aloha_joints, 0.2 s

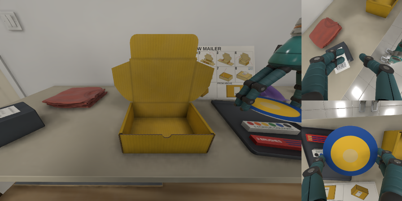R joints 53 69 -35 112 82 -99 -42, 423 -302 931, 1 1 -100, 0 100 1, 123, tips 0 -74 146, 12 66 147, -12 65 147. L joints -19 71 40 117 101 -71 40, 360 435 999, 50 -41 -77, -80 -55 -23, 36, tips 0 27 146, 12 -26 146, -12 -25 146. Torso joints 477. Base. Head 0 28. Camera 199 0 1059, 88 0 -47, 0 -100 0
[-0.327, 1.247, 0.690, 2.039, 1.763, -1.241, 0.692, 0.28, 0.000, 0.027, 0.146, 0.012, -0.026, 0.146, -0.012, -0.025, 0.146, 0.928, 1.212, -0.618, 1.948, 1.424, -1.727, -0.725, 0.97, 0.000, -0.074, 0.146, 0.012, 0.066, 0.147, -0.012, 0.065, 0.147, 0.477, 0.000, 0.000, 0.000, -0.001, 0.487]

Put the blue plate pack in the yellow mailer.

[-0.327, 1.246, 0.691, 2.040, 1.763, -1.242, 0.692, 0.29, 0.000, 0.027, 0.145, 0.012, -0.026, 0.146, -0.012, -0.026, 0.146, 1.046, 1.119, -0.723, 2.003, 1.435, -1.756, -0.549, 0.86, 0.000, -0.060, 0.150, 0.012, 0.054, 0.149, -0.012, 0.054, 0.150, 0.477, 0.000, 0.000, 0.000, -0.002, 0.487]
